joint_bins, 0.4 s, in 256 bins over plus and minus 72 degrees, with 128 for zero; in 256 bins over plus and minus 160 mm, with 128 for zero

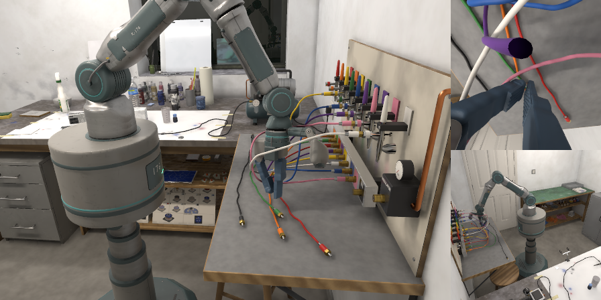R joints 11 45 105 155 -30 -54, 559 -160 900, -1 -22 -98, 90 -42 8, 3. Torso joints 266. Base. Camera 545 -966 1363, -14 91 -38, 99 13 -4

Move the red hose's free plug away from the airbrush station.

126 125 131 128 131 158 19 128 128 128 128
